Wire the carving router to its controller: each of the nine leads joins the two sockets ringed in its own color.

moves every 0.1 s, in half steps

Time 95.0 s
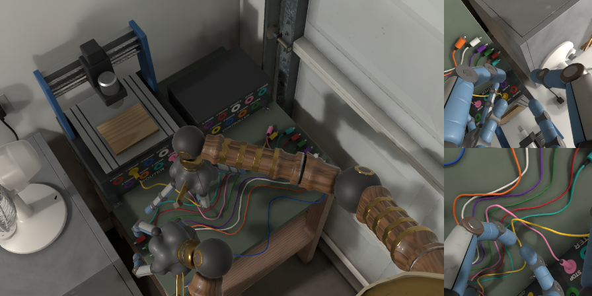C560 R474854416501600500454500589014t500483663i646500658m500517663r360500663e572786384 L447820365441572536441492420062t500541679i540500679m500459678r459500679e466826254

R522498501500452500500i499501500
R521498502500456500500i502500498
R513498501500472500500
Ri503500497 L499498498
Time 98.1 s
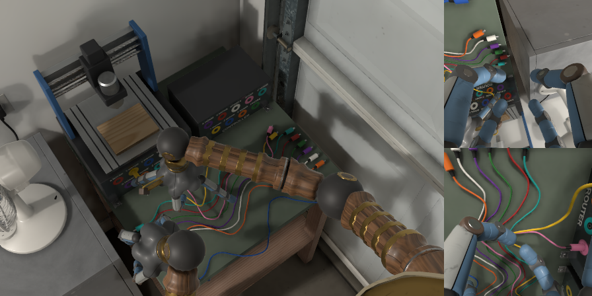C560 R464854415501600500519500598014t500483663i646500657m500517663r360500663e562786380 L445820363457584532463515409062t500541679i540500679m500459678r459500679e465824258

hold
hold
L504500498
hold
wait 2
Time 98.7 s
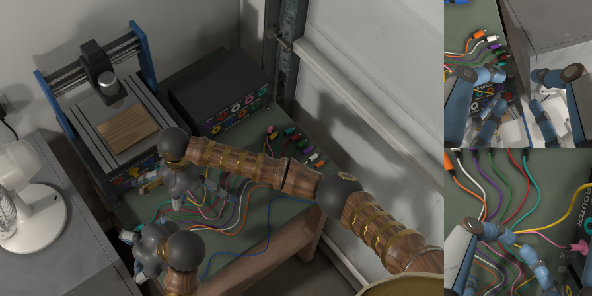C560 R464854416501600500519500598014t500483663i646500657m500517663r360500663e562786380 L445820363457584532463515409062t500541679i540500679m500459678r459500679e465824258

R500524500500502500500
R501550502500504500500
R500558500500504500500
R502558504499504498500
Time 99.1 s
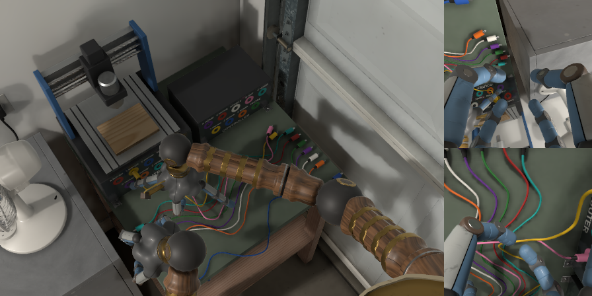C560 R463863416498600500519500598014t500483663i652498652m500517663r360500663e561789378 L445820362457584532463516409062t500541679i540500679m500459678r459500679e465824258

R504558505498506496500e477500493
R504554505i493503507
R505546502i490503510
R505536502497506493500t500503500i492503507m500497500 L500498500
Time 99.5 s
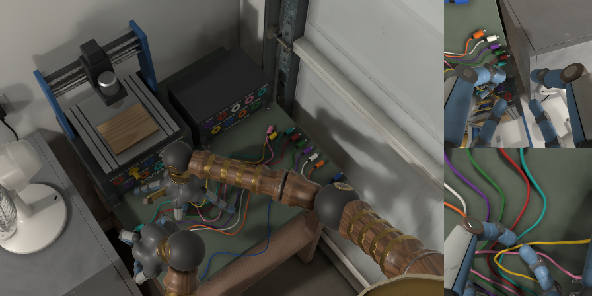C560 R463873417499600500521500598014t500483663i646500658m500517663r360500662e560791376 L445820363457584532463515409062t500541679i540500679m500459678r459500679e465824258

Rt500505500i498501502m500495500
R503504497t500505500i501500499m500501501
Rt500505500
Rt500505500
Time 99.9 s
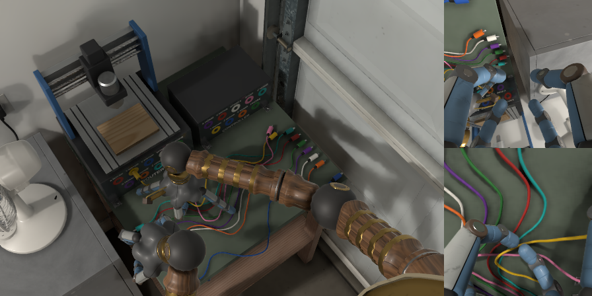C560 R463874417500600500522500598005t500490663i644500660m501514661r359500662e558790375 L445820363457584532463516409062t500541679i540500679m500459678r459500679e465824259

Rt500505500
Rt500504500
Rt500504501
Rt500504501
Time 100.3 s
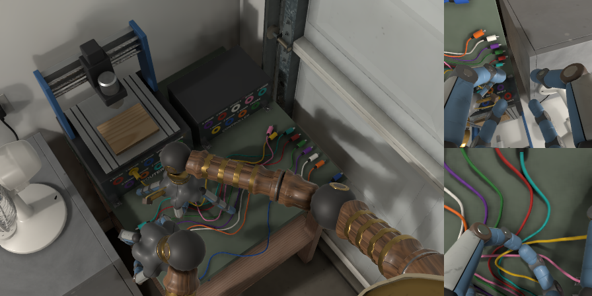C560 R463874417500600500522500598000t500495663i644500660m501515661r359500662e558790375 L445820363457584532463515409062t500541679i540500679m500459678r459500679e465824259

Rt500501501
Rt500500498i501500499m499498499r496500496
Rt500499500i502500498m499500501r495500495
Rm499497502
Rt500499501
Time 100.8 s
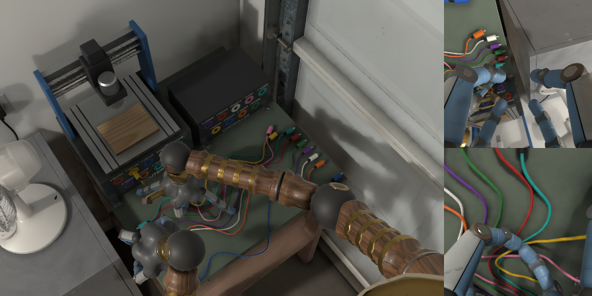C560 R463874417500600500522500597000t500495662i643500660m501514661r359500662e558790375 L445820363457584532463515409062t500541679i540500679m500459678r459500679e465824259

Rm499500502
Rt500503498i502500498m499498498r496500496
R503494497t500506495i498500501m499494495r499500500
R503476497t500508494i494500505m499490493r504500503
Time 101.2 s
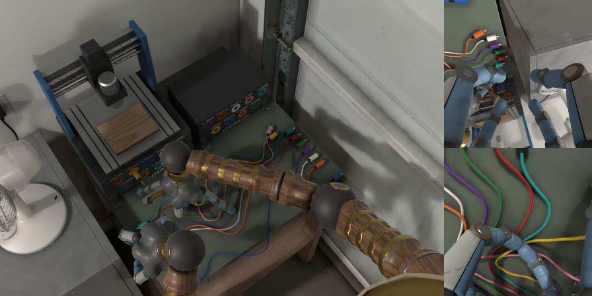C560 R463873417500600500522500597000t500496662i641500662m500512661r360500663e559790375 L445820363457584532463515409062t500541679i540500679m500459678r459500679e465824259

R501454497i493500506r506500505
R501440497i494500504r508500506
R501430497i495500503r508500506e499476518
R499424498i496500502r507500505e498472521
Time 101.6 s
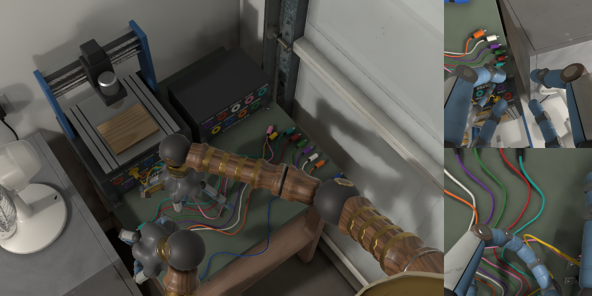C560 R464862417500600500523500597000t500497662i630500670m500511660r368500669e561788378 L445820363457584532463515409062t500541679i540500679m500459678r459500679e465824258

R499440498t500506495i494500503e496478515
R501472497i493500504r501500501
R499490498i494500503
Ri496500502
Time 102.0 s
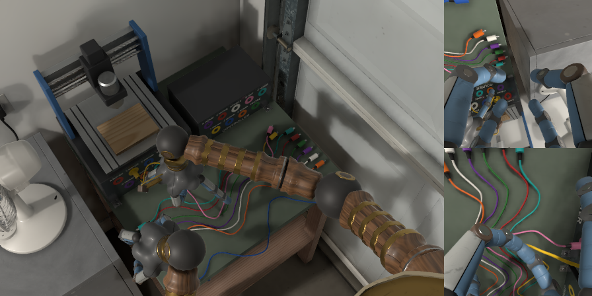C560 R463854417501600499523500597000t500497662i620500676m500511660r371500671e561786380 L445820363457584532463515409062t500541679i540500679m500459678r459500679e465824258

hold
R501494497t500504496i503500498m500494496r497500498
R501490497t500496499i515500491m500499499r490500493
R502490499t500489501i520500488m500504502r491500493
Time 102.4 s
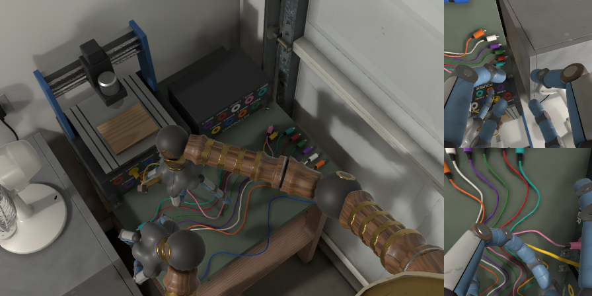C560 R463854417501600499523500597000t500495662i620500675m500511660r369500670e561785380 L445820363457584532463515409062t500541679i540500679m500459678r459500679e465824258

Rt500488501i521500487m500506503r486500489
R499494498i522500484r489500490
Ri516500488r490500491
Ri516500487r495500496
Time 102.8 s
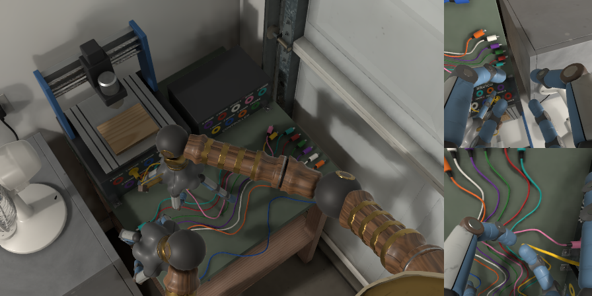C560 R464854417502600499522501597013t500483663i632500669m500516662r359500662e560785380 L445820363457584532463515409062t500541679i540500679m500459678r459500679e465824259

Ri518500485r495500496
Ri519501483
R500494489502506505500i520501482r496500497 L501512513501502493500
R504496474502516505500i521501481 L503536542502506484500
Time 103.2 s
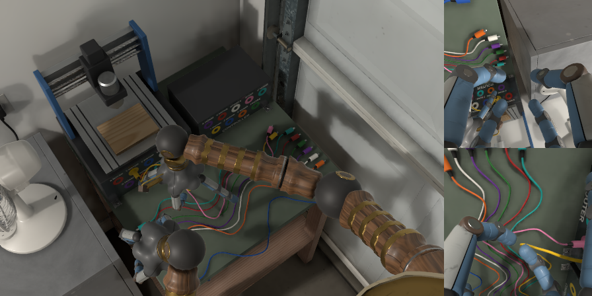C560 R465854416503600499524500597014t500483662i634500667m500516662r355500658e561786380 L446821364459585532462516409062t500541679i540500679m500459678r459500679e465824259

R505496472502518505500i521500481 L503538547501508482500
Ri522499479 L502518523
Ri520499480
Ri519499480
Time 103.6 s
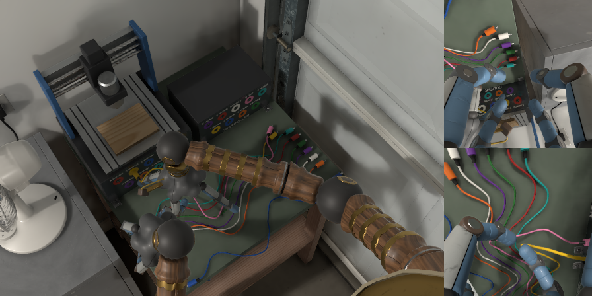C560 R466855412504600499532500595014t500483663i644500659m500516662r355500659e562789378 L446826371467588533461519410062t500541679i540500679m500459678r459500679e463823261

Ri519500478
Ri516500482
R495492498
R495514498504498514500
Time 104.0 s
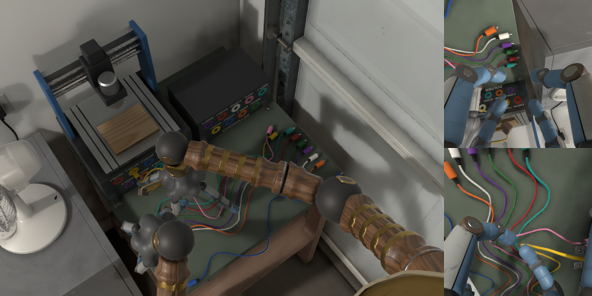C560 R466855412505600498532500595014t500483663i646501658m500516662r355500659e562788378 L446826371467588534461520410062t500541679i540500679m500459678r459500679e463823261

R497538497505498515500i516499481
R497550497i515499482e518524486 L499500498
R498552496504498509500e512520488
R503548497i505500494
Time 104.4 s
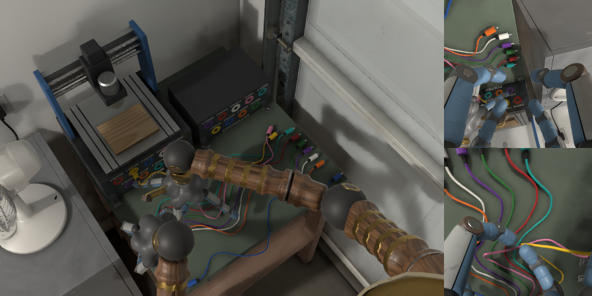C560 R465865412498600500531500595014t500483663i658500644m500516662r355500659e565793376 L446826371467588534461520410062t500541679i540500679m500459678r459500679e463823261

R505540496502500505500i501500498
R503528497i495500505
R501518497t500497500i491500510m500503500
R502510499t500494500m500507500
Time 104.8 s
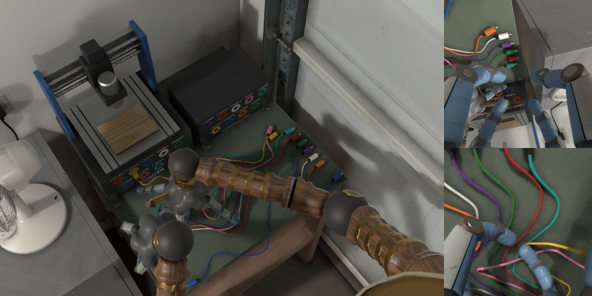C560 R465872412495600501531500595015t500482663i650500653m500517662r355500659e566796373 L446826371467588534461520410062t500541679i540500679m500459678r459500679e463823261

R503502503i497500503
R503498507i497500502m500505501
R502498505i498500502r499501498
R503498503
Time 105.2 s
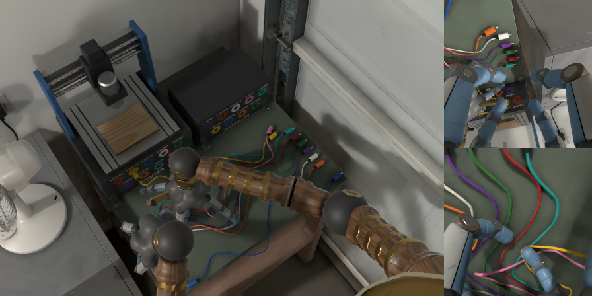C560 R466873413496600501531500595026t500477663i646500657m500523662r355499659e566796374 L446826371467588534461520410062t500541679i540500679m500459678r459500679e463823261

R502496499m500502501r497501497
R502488499r497501496
R501482497t500502500m500498500r497501497
R500484496t500505500m500495500
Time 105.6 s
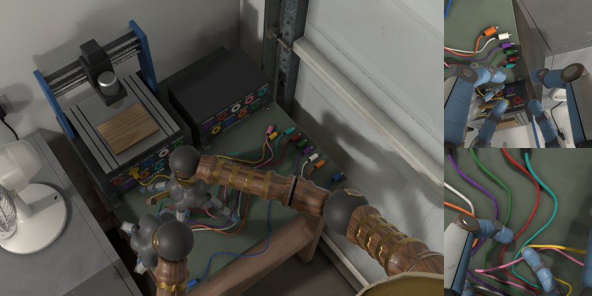C560 R466871413495600501531500595026t500478662i646500657m500523663r357500660e567796374 L446826371467588534461520410062t500541679i540500679m500459678r459500679e463823261

R499490494r497500497
R499496492t500504500m500495500
R499502492t500502499i499500501m500497498r497499498
R499512494t500501500i499500500m500498500r496499496
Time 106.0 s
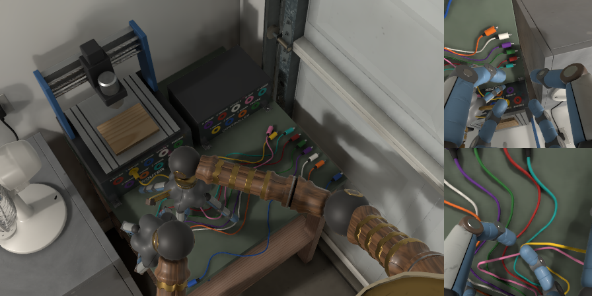C560 R466870412495600501531500595015t500483662i646500658m500518662r357500661e567796374 L446826371467588534461520410062t500541679i540500679m500459678r459500679e463823261

R500518496t500502499m500497498r497500497
R501512497t500500501i501500499m500500501r498500498
R502504499i503500497
Ri503500497
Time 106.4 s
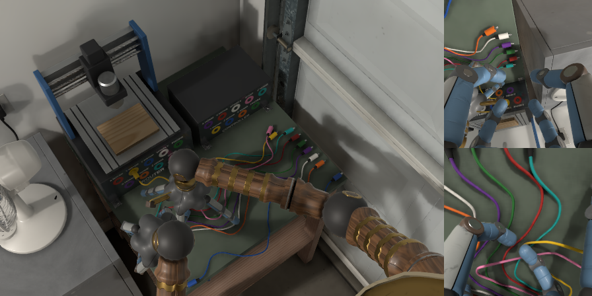C560 R466873412496600501531500595013t500484663i642500661m500516662r354500658e566797373 L446826371467588534461520410062t500541679i540500679m500459678r459500679e463823261

Rt500502500i504500496m500498500
Rt500505500m500495500
Rt500505500
Rt500505500m500495500
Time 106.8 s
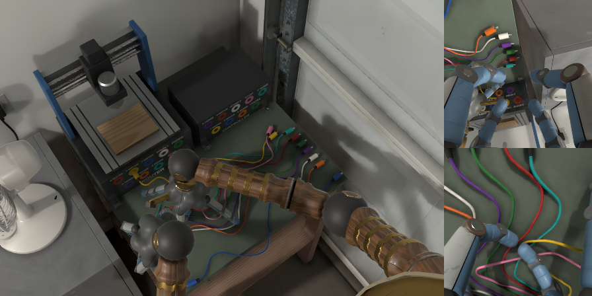C560 R466873412496600501531500595006t500488663i641500662m500513663r354500657e566797373 L446826371467588534461520410062t500541679i540500679m500459678r459500679e463823261

Rt500505500m500495500
Rt500505500m500495500
Rt500505500m500495500
Rt500505500m500494501
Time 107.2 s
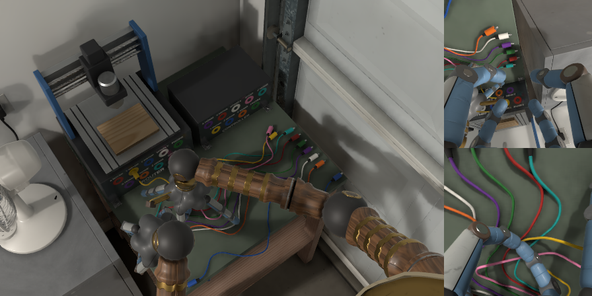C560 R466873412496600501531500595000t500493664i641500662m500509664r354500657e566796373 L446826371467588534461520410062t500541679i540500679m500459678r459500679e463823261

Rt500506500m500493501
Rt500503498m500497498
Rt500505495i504500497m500493495r502500502
Rt500509492i500500499m500488491r507500506
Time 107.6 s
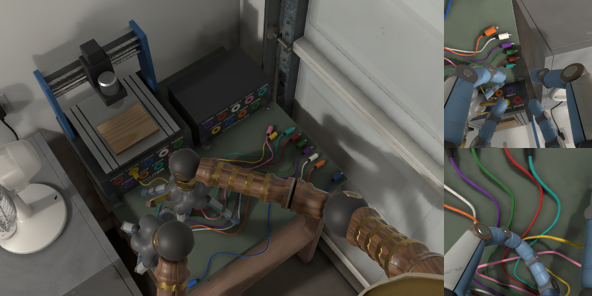C560 R466873412495600502531500595000t500493665i642500661m500508665r354500658e566797373 L446826371467588534461520410062t500541679i540500679m500459678r459500679e463823261

R501490497t500511491i496500503m500484489
R501472497i492500506r508500506e499486512
R501454497i492500506r508500506e501482517
R501440497i492500506m500484488r508500506
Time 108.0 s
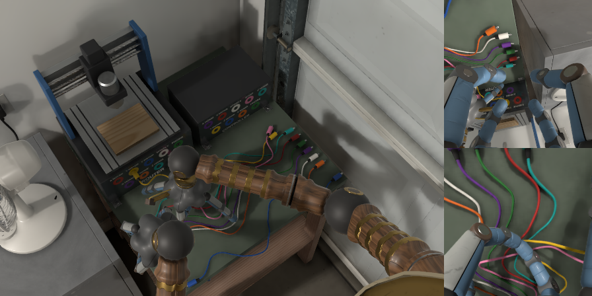C560 R466867412495600502531500595000t500493666i635500666m500507665r363500664e567795375 L446826371467588534461520410062t500541679i540500679m500459678r459500679e463823261

R501432497i492500505r508500505
R500426500i492500505r508500505
R499444498i492500505r508500505
R501474497i492500505r508500505
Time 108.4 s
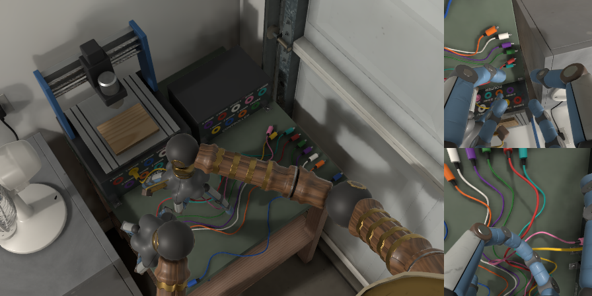C560 R466853412495600502531500595000t500493666i625500673m500507665r372500671e568792377 L446826371467588534461520410062t500541679i540500679m500459678r459500679e463823261

Ri494500503r509500505
Ri498500501r508500504
Ri499500500r506500503
R502494499499498503500i499500500r504500502
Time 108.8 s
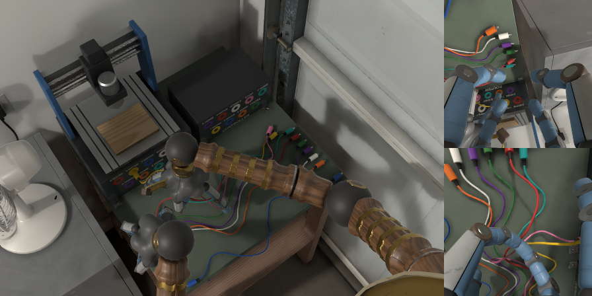C560 R466853412496600501531500595000t500493666i619500676m500507665r382500676e568792378 L446826371467588534461520410062t500541679i540500679m500459678r459500679e463823261

R519472513497492519500
R540446531496484537500i498500501e593526503
R549434537496482545500e604528498
R546438534497482543500
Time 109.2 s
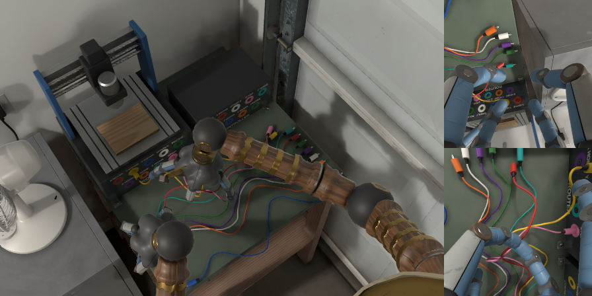C560 R471843417474596498520508598000t500493666i616500677m500507665r384500677e584797377 L446826371467588534461520410062t500541679i540500679m500459678r459500679e463823261

R535450526497486534500
R521460517496488526500
R510468507496492517500
R505474502499494512500
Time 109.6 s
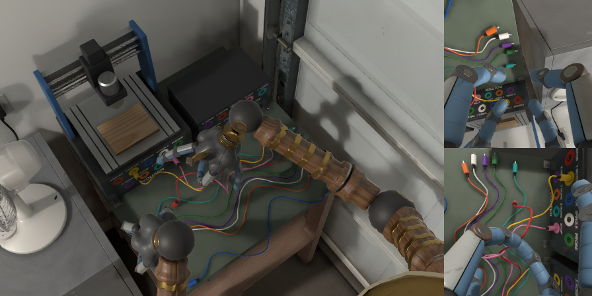C560 R476834422455589493509513599000t500493666i616500677m500507665r384500677e594800375 L446826371467588534461520410062t500541679i540500679m500459678r459500679e463823261

R502478499498496510500
R502478499500496509500
R501476497500496509500
R501478497500498509500 L500498500501500497500
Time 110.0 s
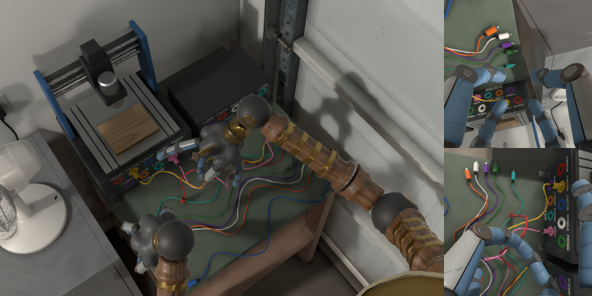C560 R476829422449585491505514599000t500493666i616500677m500507665r384500677e596801374 L446826371467588534461520410062t500541679i540500679m500459678r459500679e463823261

R501478497499498507500 L502502519505496482500
R501476497499496507500 L500506539511490465500
R499470498499496507500e503490512 L500506550515488454500
R499464498 L501506552516488452500
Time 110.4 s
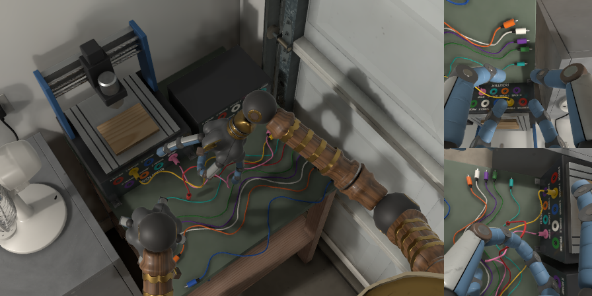C560 R476824422444582489502515599000t500493666i616500677m500507665r384500677e597801374 L447828379485591538472533410062t500541679i540500679m500459678r459500679e461820264

R501452497499498503500 L501506552516488452500
R500444496 L500506550516488452500
R500442496501500502500 L502508549517488453500
R500442496 L501508552518488453500
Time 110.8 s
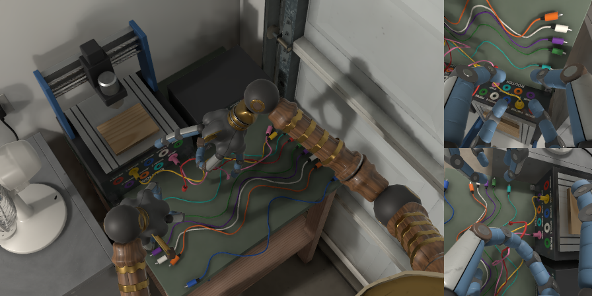C560 R477813422443581488501515599000t500493666i616500677m500507665r384500677e597797378 L449830391513587547495548412062t500541679i540500679m500459678r459500679e459818268

R498460496 L503508551518488451500
L500510550516486452500
L500512550517486453500
L502510549517488455500
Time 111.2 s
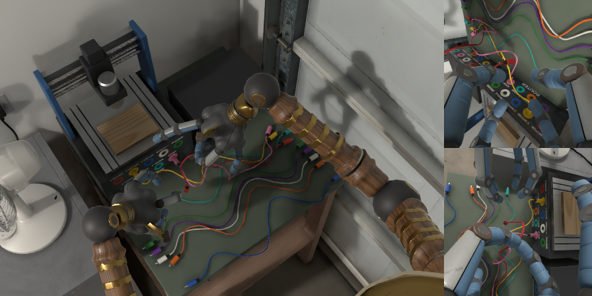C560 R476808422443581488501515599000t500493666i616500677m500507665r384500677e596796379 L450832403537573558522554419062t500541679i540500679m500459678r459500679e459817270

L502504530511492471500
L500500509506496489500
hold
L500498496
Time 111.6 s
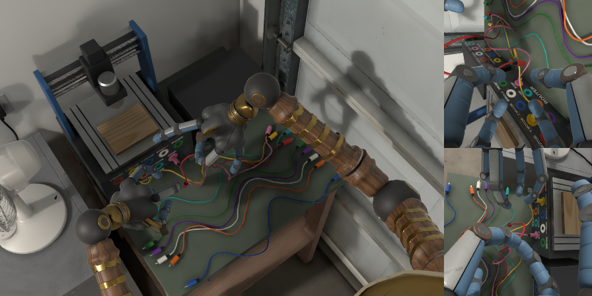C560 R476808422443581488501515599000t500493666i616500677m500507665r384500677e596796379 L451832408544564563532554422062t500541679i540500679m500459678r459500679e459817271

hold
hold
hold
hold
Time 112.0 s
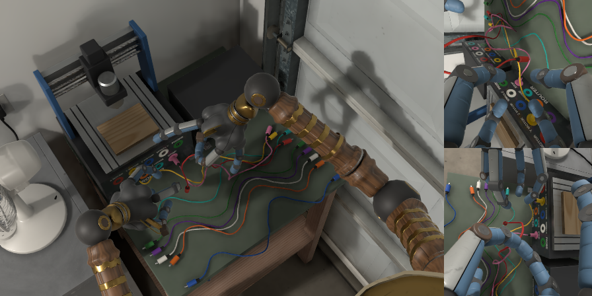C560 R476808422443581488501515599000t500493666i616500677m500507665r384500677e596796379 L451832408544564563532555423062t500541679i540500679m500459678r459500679e459817271

hold
hold
hold
hold
